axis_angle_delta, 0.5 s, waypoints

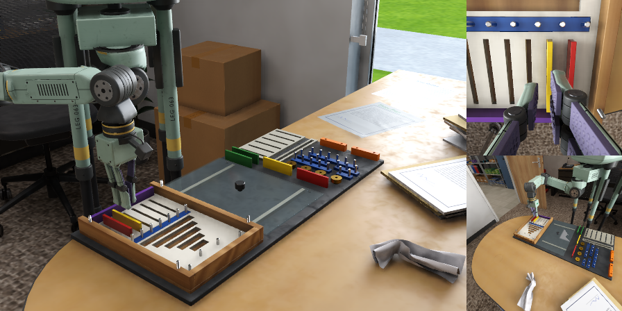R 655 -16 94, -1 1 -100, 62 -79 -1, 12. Base. Camera 1732 -3 668, -89 18 -42, 21 98 -1

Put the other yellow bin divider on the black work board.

position: 0.4 -0.4 -0.6; rotation: -0.57 -0.82 -0.03 0.5
base: 0.0 0.0 0.0
